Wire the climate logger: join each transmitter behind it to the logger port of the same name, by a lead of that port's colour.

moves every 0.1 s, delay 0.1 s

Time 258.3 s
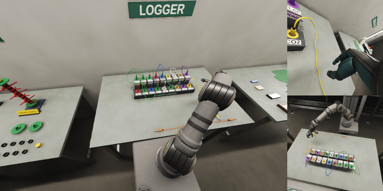C550 R629637377505599490577502564014t513521604i513558605m505536562e561562307

R513510467480501482500
R513510467480501483500
R513510467479501483500
R514509467479502483500
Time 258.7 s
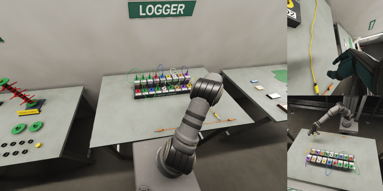C550 R634640366523592469578501562014t513521604i513558605m505536562e555562311

R514508467480502483500
R514506465481502483500
R515505464483501485500
R514504467488501489500
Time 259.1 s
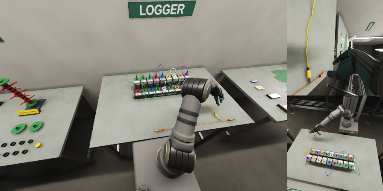C550 R639643354538578450580500561014t513521604i513558605m505536562e549566317

R512502473493500494500
R508501482
hold
hold
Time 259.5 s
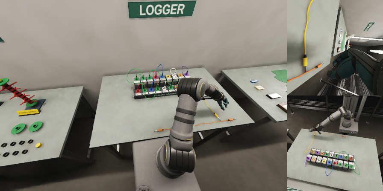C550 R643643346543571444580500560014t513521604i513558605m505536562e546568320

hold
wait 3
R499509501500505500500e505505503
R499518501500509500500
R499527502500515500500
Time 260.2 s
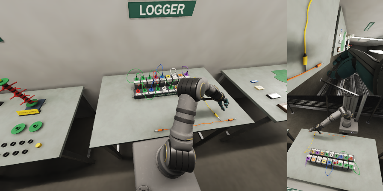C550 R643644345542571443580500560014t513521604i513558605m505536562e546568320

R499533502500518500500
R498536502500520500500
R498537502500521500500
R498537502500519500500
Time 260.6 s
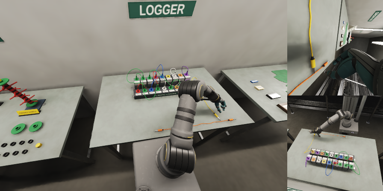C550 R642653346532571437589500545014t513521604i513558605m505536562e550576324

R498537501500516500500
R498532500
R498526500
R499516500500502500500
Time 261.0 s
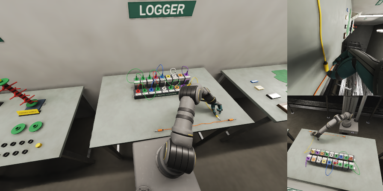C550 R641665346520570432596500528014t513521604i513558605m505536562e555588328

hold
R500503500
Rt500502501i500497500
Rt500504501i500495500
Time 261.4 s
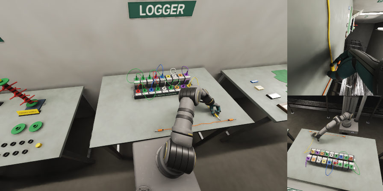C550 R641668346519570431597499526014t512521604i513558605m505536562e556591329

Ri501494500
Rt501506500i501493500
Rt501507499i501492499
Rt501507499i501492499
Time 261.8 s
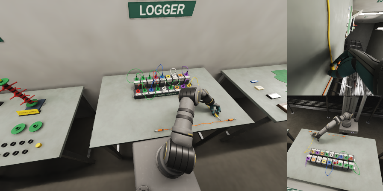C550 R641668346519570431597499526009t512525605i512555606m505536562e556591329

Ri501492499
Rt501501500i501495499
Rt501506498i502490497m500500499
Rt502511496i503485495m500500497
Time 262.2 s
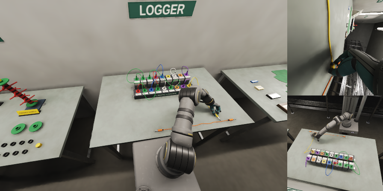C550 R641668346519570431597499526003t512529605i513553606m505536562e556591329

Rt502513495i503484494
Rt501513496i503484494m500500497
Rm500500497
hold
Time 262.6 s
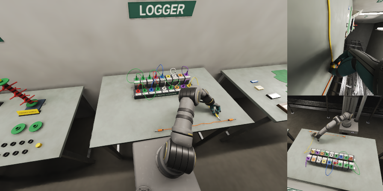C550 R641668346519570431597499526001t513530604i513551606m505537559e556591329

Rm500500497
hold
hold
R496494504m500500498
R491485508501500501500
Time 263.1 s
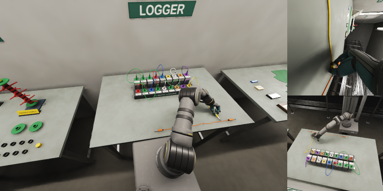C550 R641668346519570431597499526001t512530604i513551606m505537556e556591329

R485470516503499502500
R479459522506498504500t501509497i501489496m500501498
R473453528512497507500t501506498i500492498m500501499
R468452533517495510500
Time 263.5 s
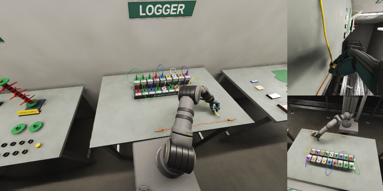C550 R637661350518572434596500526002t512530604i514551606m505537554e553585328

R464454536520494512500t501509497i501490497
R462457538521494512500t501508498i501492498
R460460540522494513500t501507498m500500501
R460463542522494513500
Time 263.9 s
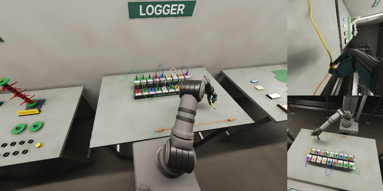C550 R627647361513586450594505532003t512529604i513551606m505538553e549571321

R460464542523494513500
R460466542523494513500
R459466542523494513500
R459466542522493513500
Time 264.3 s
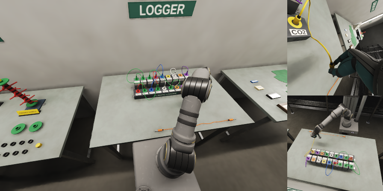C550 R614637375503596473591509540003t512529605i513551606m505538554e547562314

R459466542522493513500
R460467542523494513500m500500501
R460467542523494513500
R460467543523494513500
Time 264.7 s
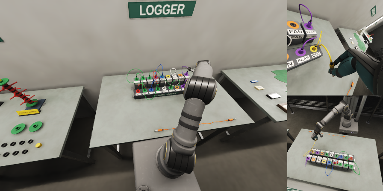C550 R601626389490599497587510549003t512529605i513551606m505538554e546558309

R459469543523494512500
R458472544523494513500i501491497
R457478545523493513500t501509497i502490496m500500499
R456484546522493513500t501510497i502489496
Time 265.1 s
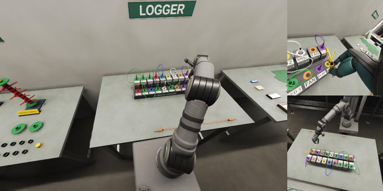C550 R588616404477595520582508557003t512529605i513551606m505538555e546556307

R456492547522494513500t501512496i502488496
R455499548522494513500t502513496i502487496m500500499
R455509548522494512500t502515495i502486495
R456518547520495511500
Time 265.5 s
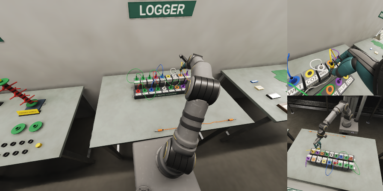C550 R573612419462584539577505564002t512529604i513550606m505538554e548558309

R463528540514497507500
R472535531508498504500
R482534519504499502500
R491528510t501510497i502489497m500500499
